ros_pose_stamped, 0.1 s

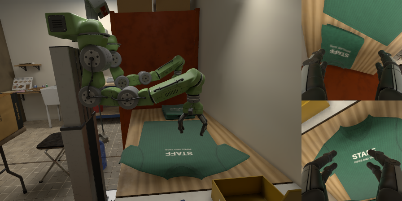R 508 -242 192, -1 1 -100, -91 41 1, 76, tips 18 -44 147, 18 48 147, -18 48 147, -18 -48 147. L 565 373 269, -4 21 -98, -95 -31 -3, 126, tips 18 74 147, 18 -74 147, -18 -74 147, -18 74 147. Base. Camera 278 -934 533, 5 97 -25, 100 -6 -5
right_pose: {position: {x: 0.5084, y: -0.2417, z: 0.1919}, orientation: {x: 0.545, y: -0.839, z: -0.005, w: 0.001}}
right_gripper: {position: 0.0761}
right_thumb: {thumb_x: 0.0184, thumb_y: -0.0443, thumb_z: 0.1467}
right_index: {index_x: 0.0184, index_y: 0.0478, index_z: 0.1466}
right_middle: {middle_x: -0.0184, middle_y: 0.0479, middle_z: 0.1466}
right_ring: {ring_x: -0.0184, ring_y: -0.0479, ring_z: 0.1466}
left_pose: {position: {x: 0.5645, y: 0.3732, z: 0.2690}, orientation: {x: -0.805, y: 0.583, z: 0.079, w: 0.076}}
left_gripper: {position: 0.1261}
left_thumb: {thumb_x: 0.0184, thumb_y: 0.0740, thumb_z: 0.1466}
left_index: {index_x: 0.0184, index_y: -0.0741, index_z: 0.1465}
left_middle: {middle_x: -0.0184, middle_y: -0.0741, middle_z: 0.1465}
left_ring: {ring_x: -0.0184, ring_y: 0.0741, ring_z: 0.1465}
base: {forward: 0.0000, left: 0.0000, turn_left: 0.000}

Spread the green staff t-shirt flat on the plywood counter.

right_pose: {position: {x: 0.5295, y: -0.2638, z: 0.1911}, orientation: {x: 0.595, y: -0.804, z: 0.001, w: -0.001}}
right_gripper: {position: 0.0727}
right_thumb: {thumb_x: 0.0184, thumb_y: -0.0452, thumb_z: 0.1467}
right_index: {index_x: 0.0184, index_y: 0.0428, index_z: 0.1466}
right_middle: {middle_x: -0.0184, middle_y: 0.0429, middle_z: 0.1466}
right_ring: {ring_x: -0.0184, ring_y: -0.0428, ring_z: 0.1466}
left_pose: {position: {x: 0.5825, y: 0.3804, z: 0.2771}, orientation: {x: -0.762, y: 0.637, z: 0.083, w: 0.084}}
base: {forward: 0.0000, left: -0.0001, turn_left: 0.000}
